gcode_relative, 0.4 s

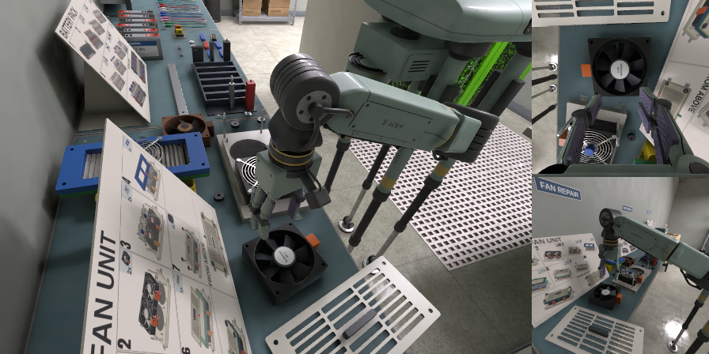R 615 348 111, 0 -1 -100, 97 23 0, 59. Base. Camera 769 623 513, -29 -65 -70, -94 31 9

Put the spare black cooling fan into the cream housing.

G91 G1 X-8.8 Y30.6 Z-33.5 A0.2 B0.0 C1.5 S59.5
